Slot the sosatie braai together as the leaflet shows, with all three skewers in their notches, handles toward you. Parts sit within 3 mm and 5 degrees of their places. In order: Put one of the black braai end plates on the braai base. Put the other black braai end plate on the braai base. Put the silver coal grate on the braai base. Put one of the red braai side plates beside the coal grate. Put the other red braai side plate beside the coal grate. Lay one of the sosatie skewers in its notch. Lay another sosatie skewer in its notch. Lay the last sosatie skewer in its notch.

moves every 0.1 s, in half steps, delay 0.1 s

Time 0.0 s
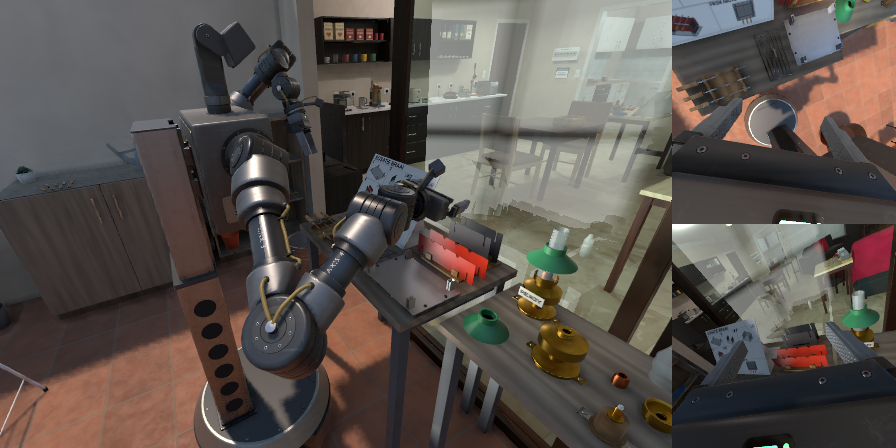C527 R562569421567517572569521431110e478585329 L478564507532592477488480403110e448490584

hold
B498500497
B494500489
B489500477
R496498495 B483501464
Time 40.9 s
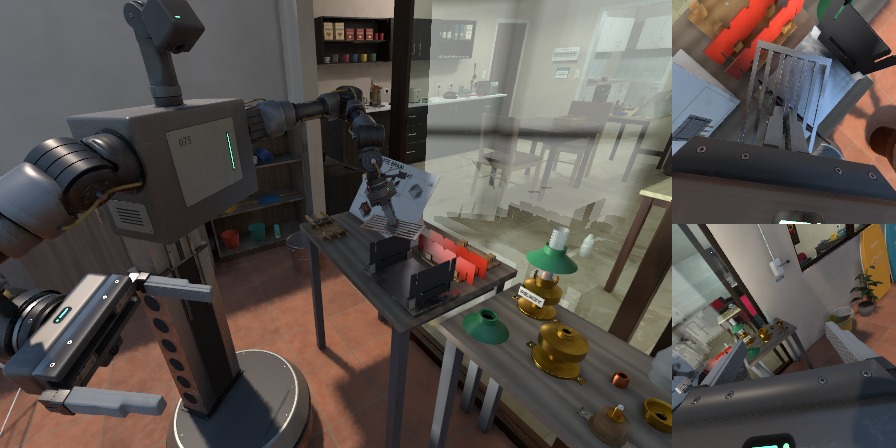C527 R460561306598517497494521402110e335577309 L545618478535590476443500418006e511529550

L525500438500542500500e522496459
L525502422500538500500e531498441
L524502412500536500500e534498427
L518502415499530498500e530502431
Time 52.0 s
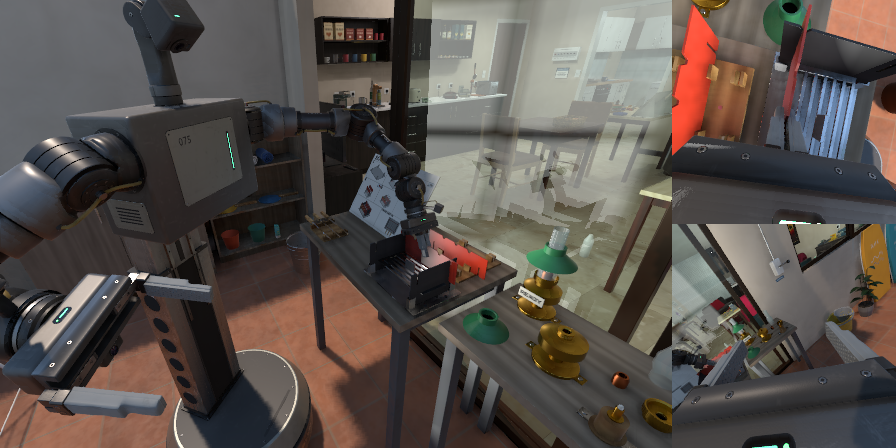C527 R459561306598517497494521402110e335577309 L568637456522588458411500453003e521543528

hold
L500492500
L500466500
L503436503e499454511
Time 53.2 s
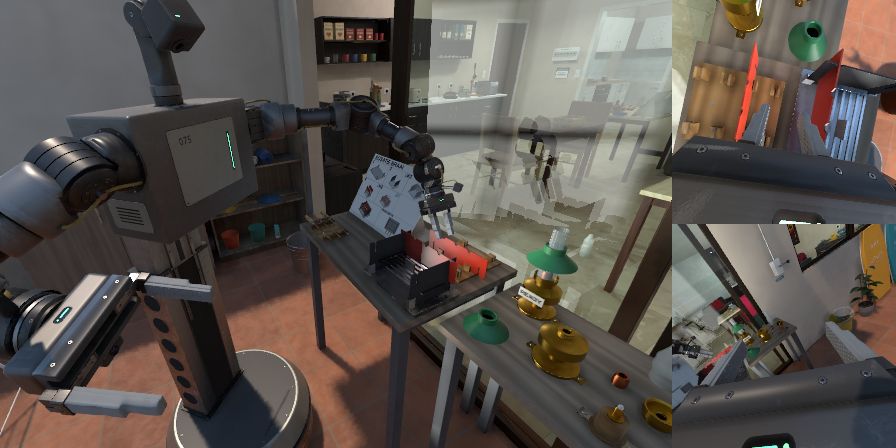C527 R460561306598517497494521402110e335577309 L585626465521588458411499454040e521537527

L510508505
hold
hold
hold
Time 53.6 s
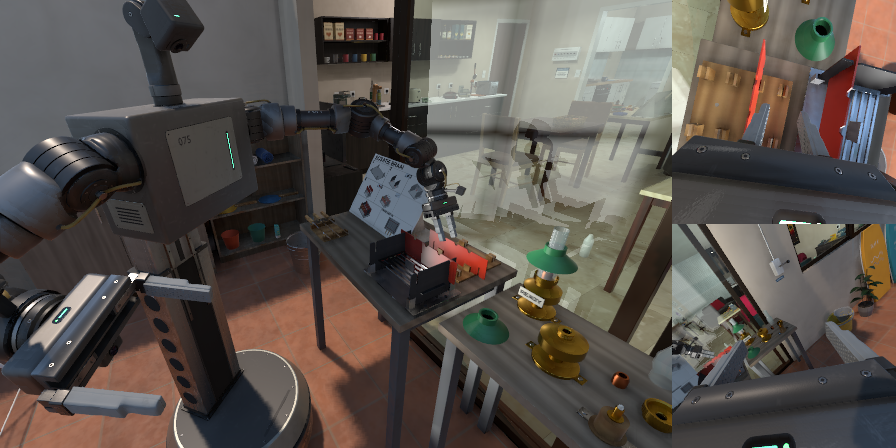C527 R459561306598517497494521402110e335577309 L587629467522588458411500454040e522540525

hold
L521506511
L544514523
L560528532
L562540531
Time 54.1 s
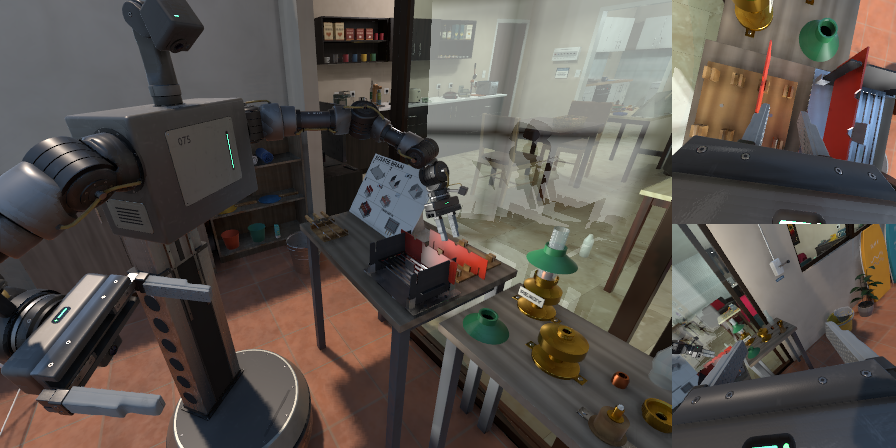C527 R459561306598517497494521402110e335577309 L591630469522588458411500453040e523542522

L542554524
L519558510500500497500
L503558503
L500550500
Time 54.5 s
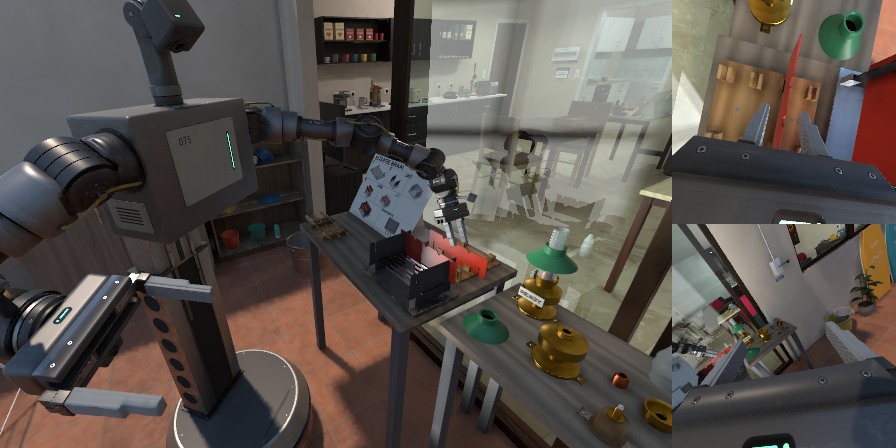C527 R460561306598517497494521402110e335577309 L599637473521588457411499454040e523552510

L500538500
L502526499
L503512500
hold
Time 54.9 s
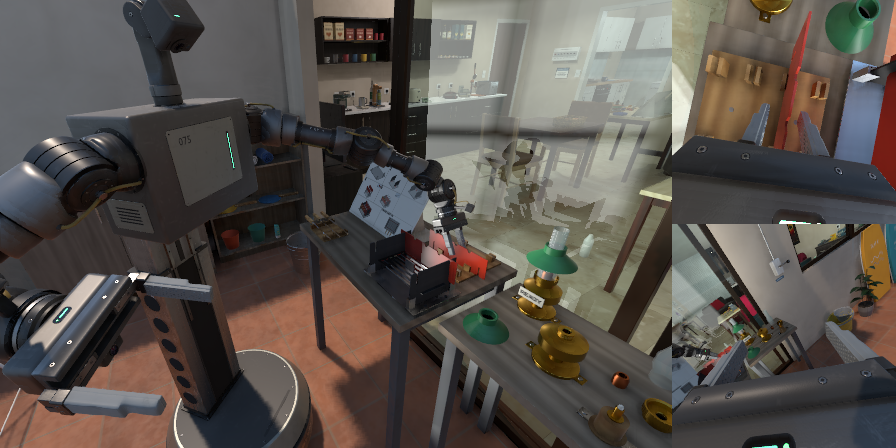C527 R460561306598517497494521402110e335577309 L600647473522588457411500454040e522560506

hold
hold
L500500500500500500460
hold
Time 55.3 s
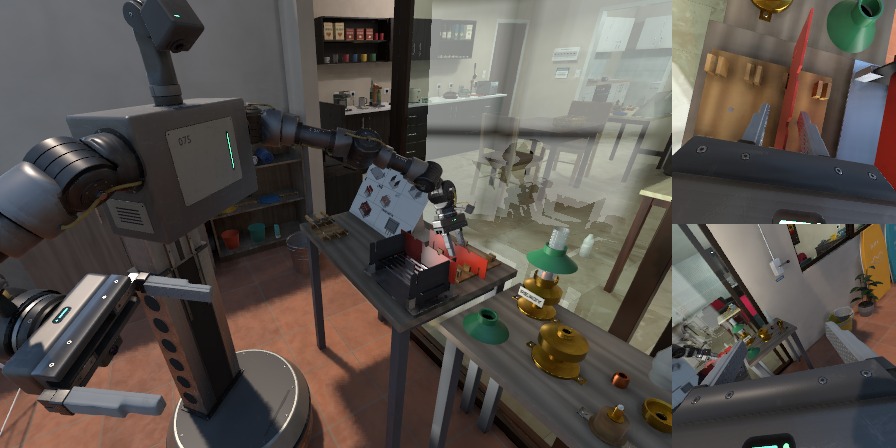C527 R459561306598517497494521402110e335577309 L600647473523588458411500454040e522561505

hold
hold
hold
hold
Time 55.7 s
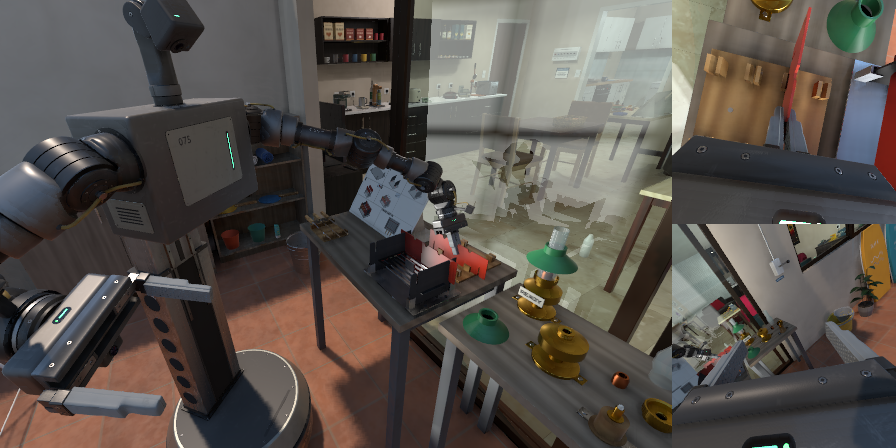C527 R459561306598517497494521402110e335577309 L600647473522588458411500454004e522561505

L500482500
L498454501
L501416502
L498386501
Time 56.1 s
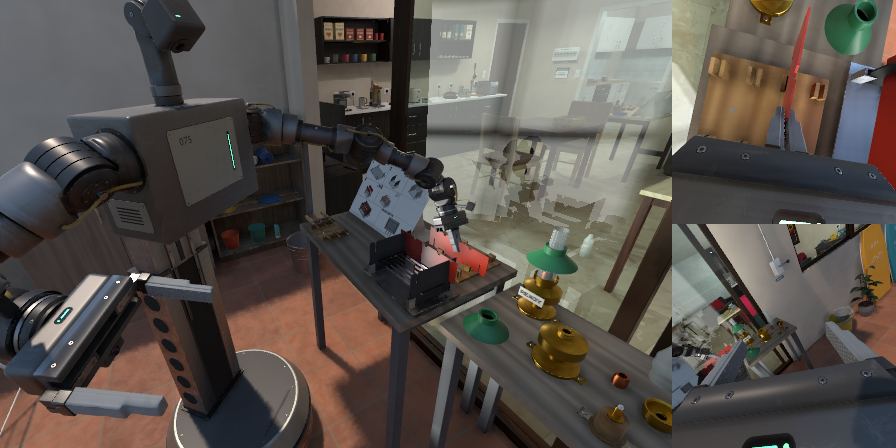C527 R460561306598517497494521402110e335577309 L600643473522588458411500454003e522558508

L495374497
L489374494
L467394481
L436428466
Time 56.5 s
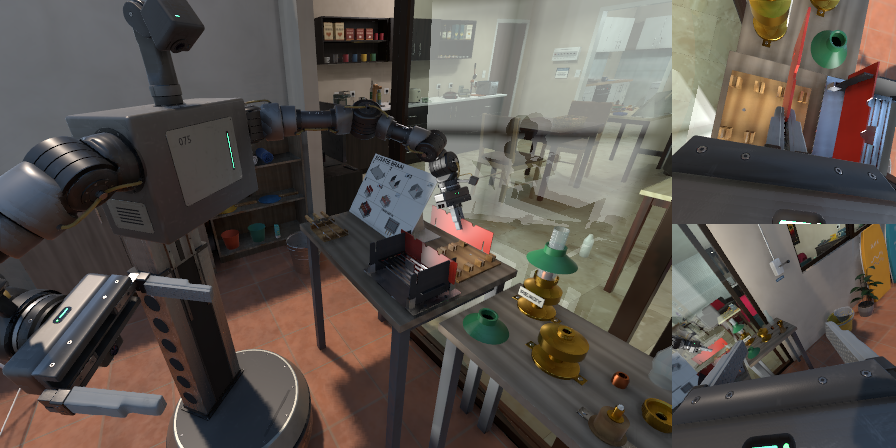C527 R460561306598517497494521402110e335577309 L599620473523588458412501453003e523540518

L405462450
L393484442
L392494441
L392502441e491492524
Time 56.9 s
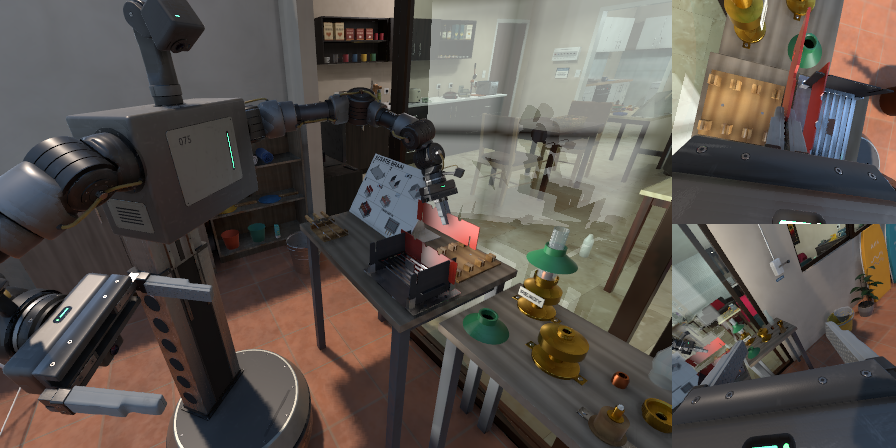C527 R460561307598517497494521402110e335577309 L581614463523588458412501453003e520530530

L393500439e495488510
L393500439
L393500442
L400500447
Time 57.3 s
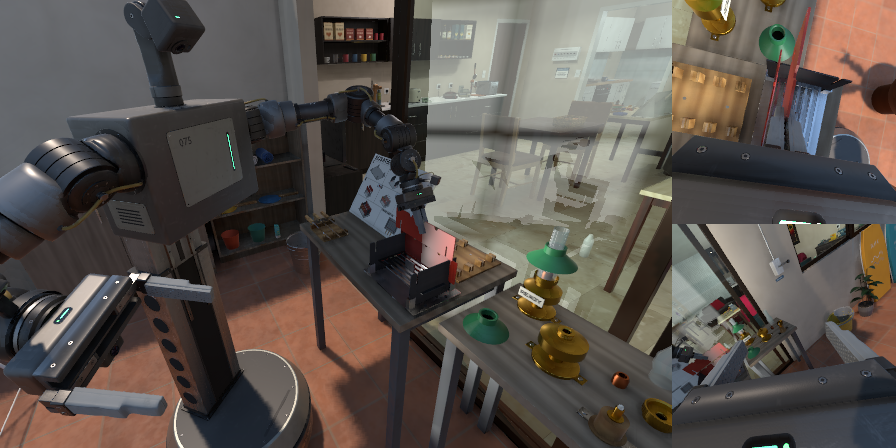C527 R460561306598517497494521402110e335578309 L560614452523588458412501453003e519529533

L414502453
L429502461
L448500471
L466498482
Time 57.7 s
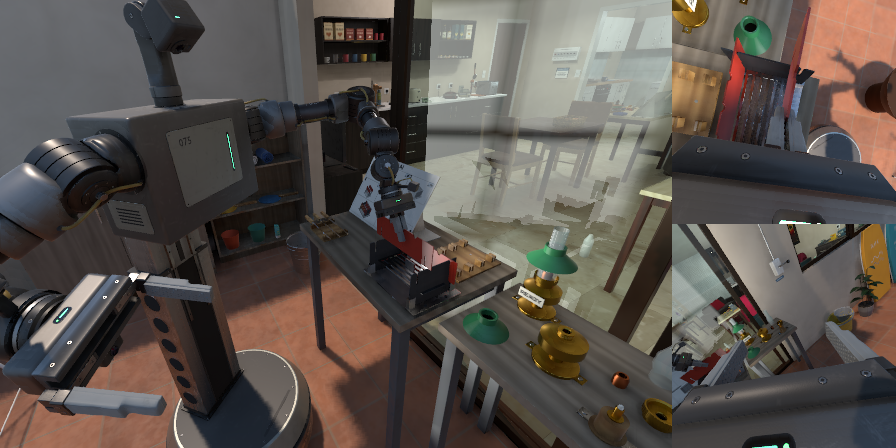C527 R460561306598517497494521402110e335577308 L544615443523588458412500453003e520529529

L479498492500500500500
hold
L497496500
L500496500
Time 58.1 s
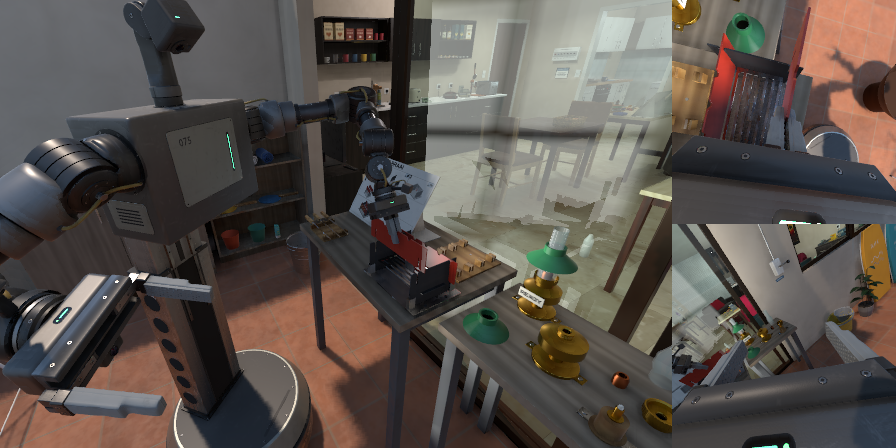C527 R460561306598517497494521402110e335577308 L541615441523588458412500453003e521529528

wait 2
L500504500
L499512498
L499526498
L498536501
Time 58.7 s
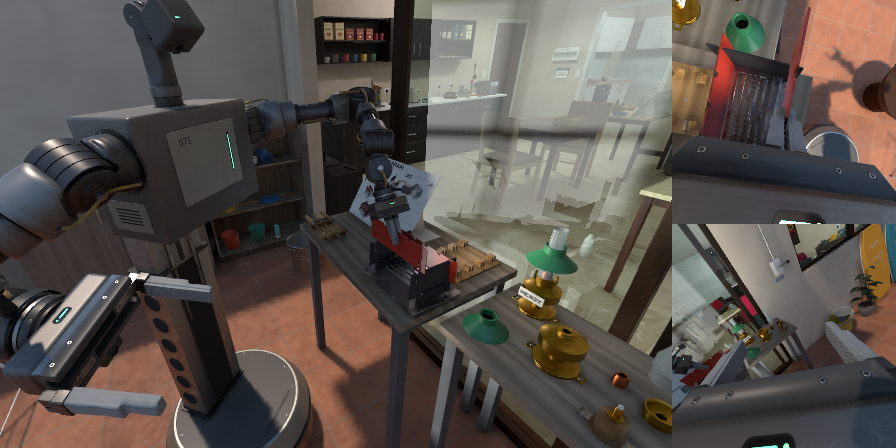C527 R460561306598517497494521402110e335577308 L541616441523588458412500453003e521530527

L498546501e505530493
L498548501e505528493
L498550501e502530493
L498550501e502534496
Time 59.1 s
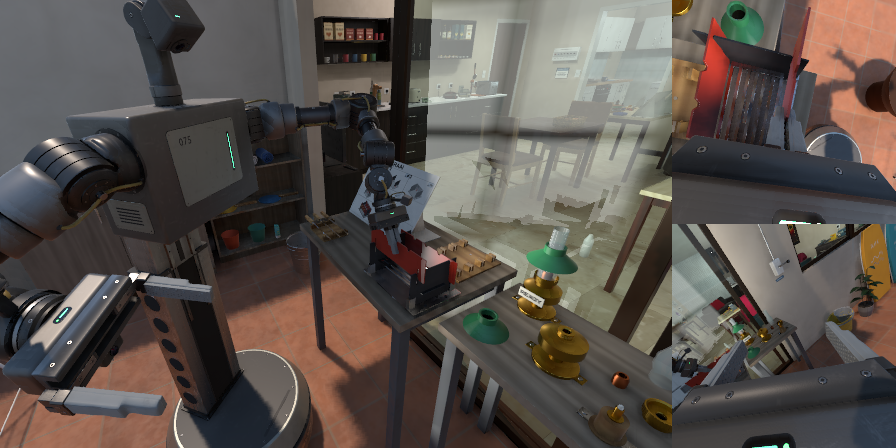C527 R460561306598517497494521402110e335577309 L541625441523588458412500453003e522535526

L498548501e501532492
L498544501
L498532501
L500520500
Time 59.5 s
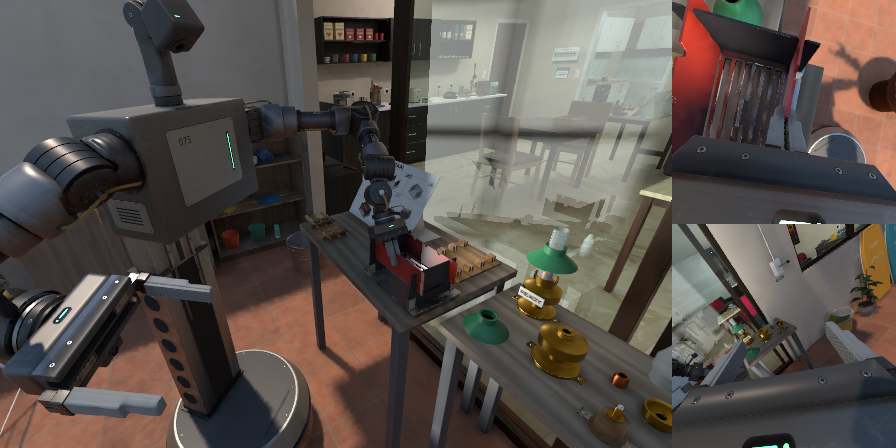C527 R460561306598517497494521402110e335577309 L541635441522588458412500453003e522542524

hold
hold
hold
hold
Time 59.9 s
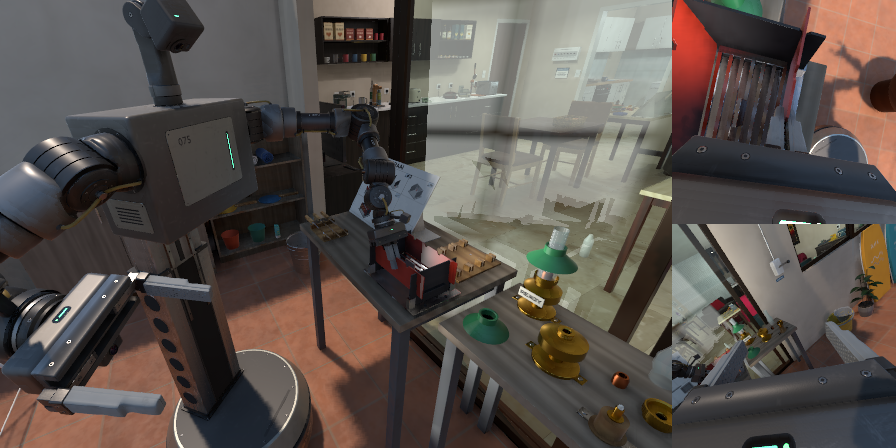C527 R459561307598517497494521402110e335577309 L541637441523588458412500453003e522543524

L500504500500500500527
L500502500
hold
L500494500
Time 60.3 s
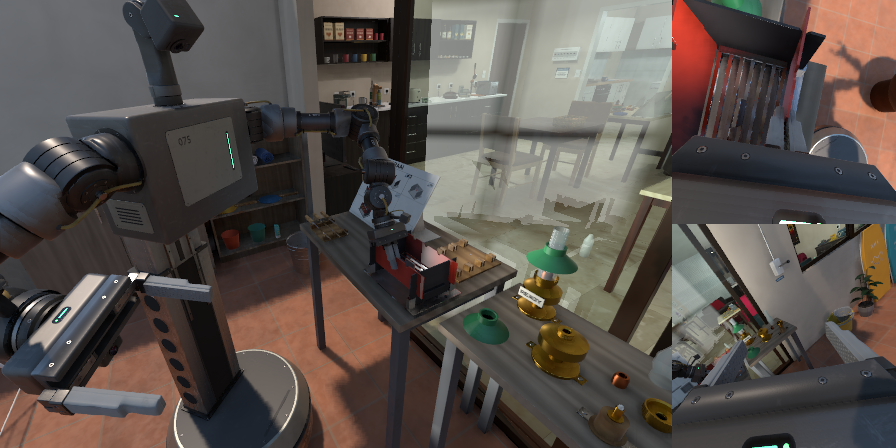C527 R459561306598517497494521402110e335577309 L541637441523588458412500453003e522544524

L500466500
L500436503
L496414520
L490412543
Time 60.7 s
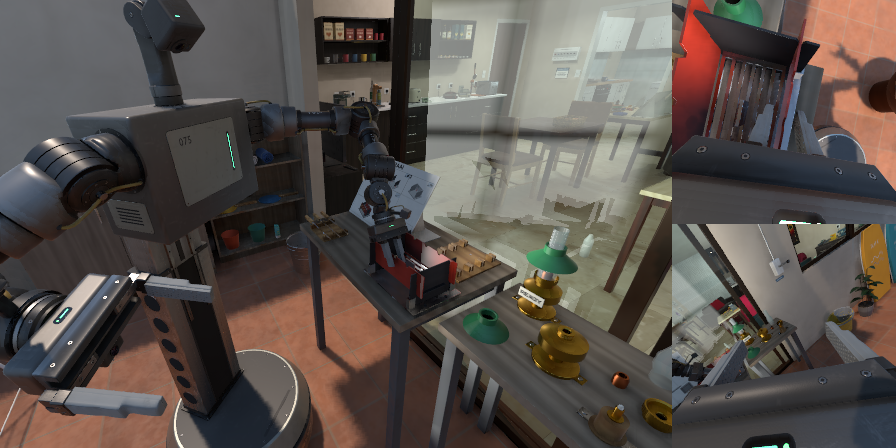C527 R460561306598517497494521402110e335577309 L541634441523588458412500453030e522540525

L484438578501500502500
L478474605e457476602
L474498622
L474500624
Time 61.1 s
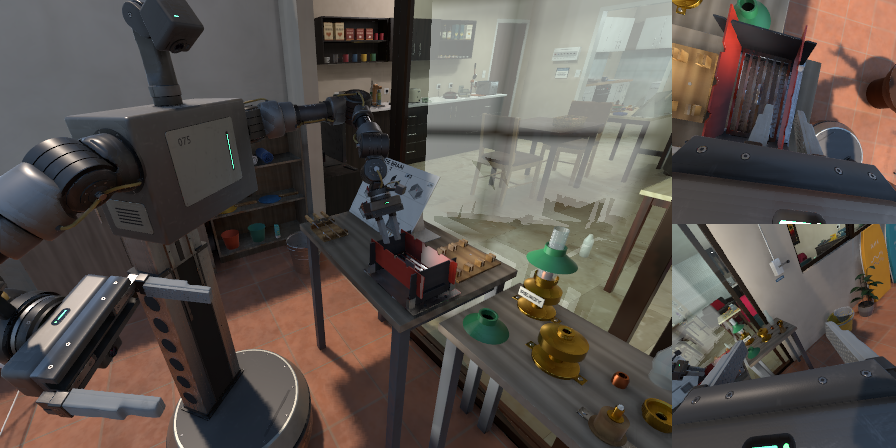C527 R459561306599517497494521402110e335577309 L538619454523588458412500453030e517532540

L472500623501500502500
L470502623
L467504620
L464506620
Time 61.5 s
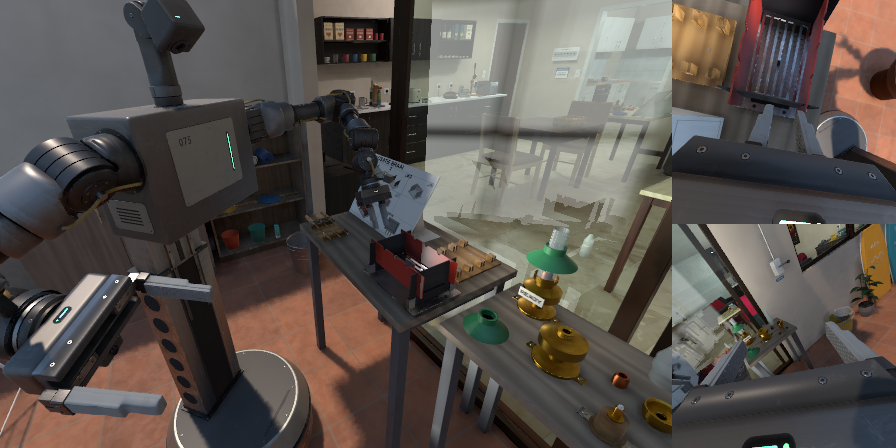C527 R460561306598517497494521402110e335577309 L534619475522588458412500453030e503533562

L459508616501500502500
L456510616
L450512613
L448514610501500502500
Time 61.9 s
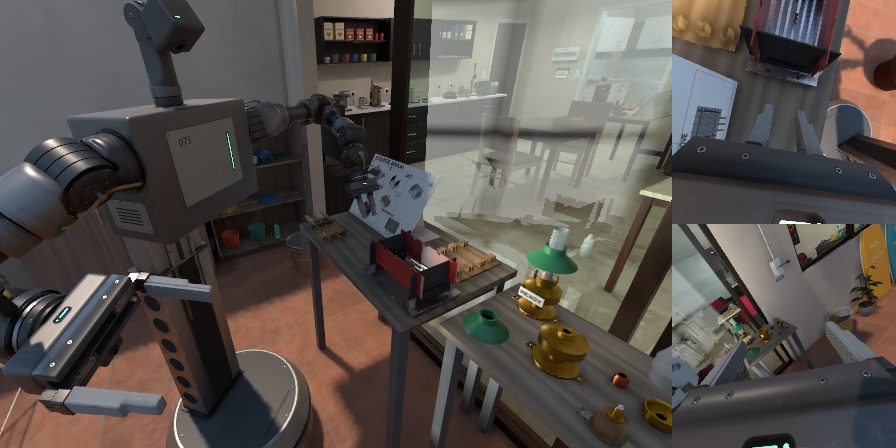C527 R460561307598517497494521402110e335577309 L526621499522588459412500453030e482537581

L441518608
L439520607e373528543
L437522606e375528533
L437522604501500502500e379524524
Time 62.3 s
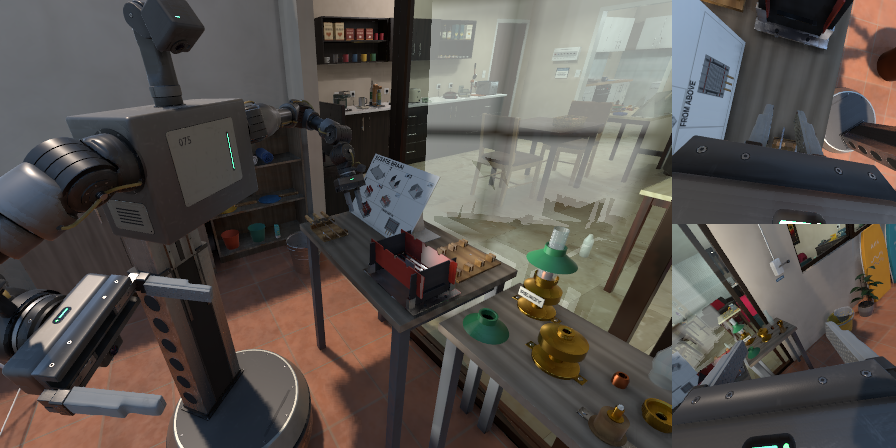C527 R460561306598517497494521402110e335577309 L514624523522589459412500453030e457542592

L437526604e390518514
L435528602e395516507
L434534598e406508503
L433540596503500500500e416502499
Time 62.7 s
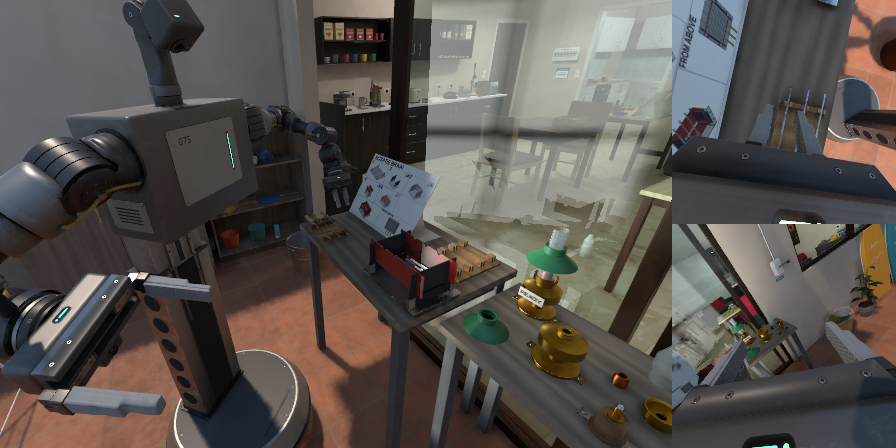C527 R459561306598517497494521402110e335577309 L502629543521589460412500453030e435547595

L436542591e434500497
L441540581e445502495
L449536566
L458530553
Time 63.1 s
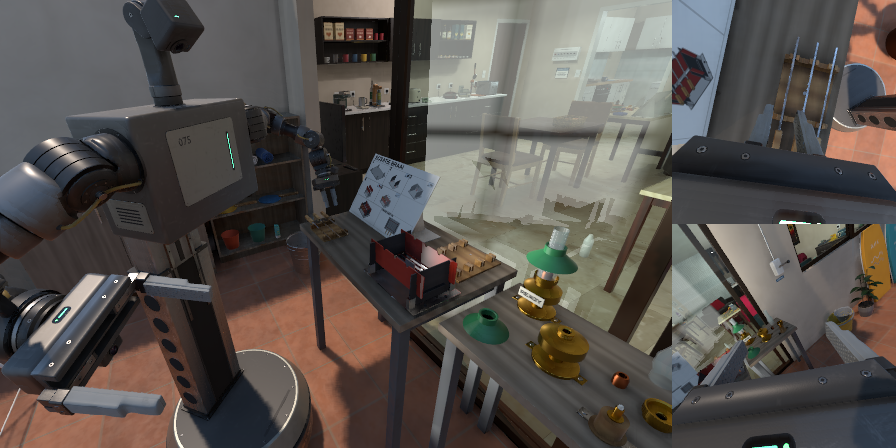C527 R459561306598517497494521402110e335577309 L491635559521589460412500453030e420547595

L474522537
L483514523
L494506511
hold
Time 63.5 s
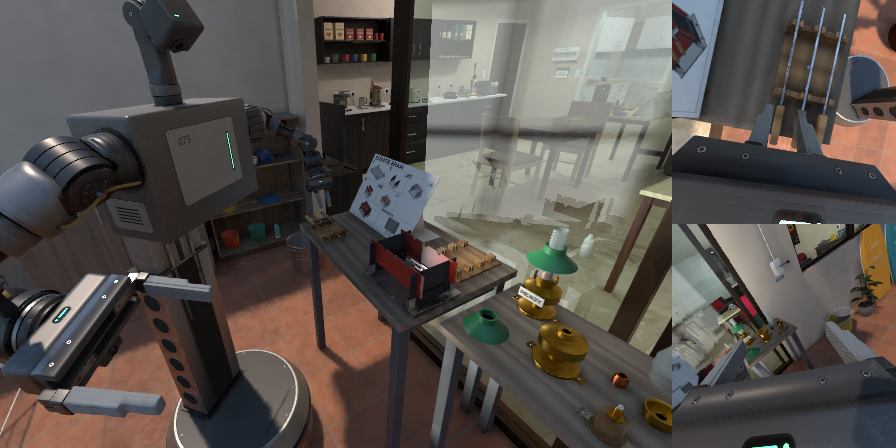C527 R459561306598517497494521402110e335577309 L484641569521589460412500453030e416547594

L500500500
hold
hold
L503526503501500502500
L505552506e521526500
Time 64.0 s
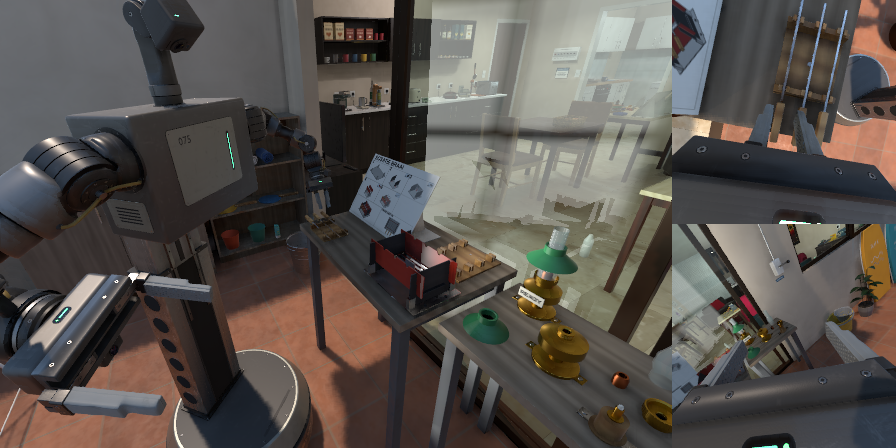C527 R459561306598517497494521402110e335577309 L483641570521589461412500453030e416547594

L507566505e526536499
L504562502
L500546500
L497530500
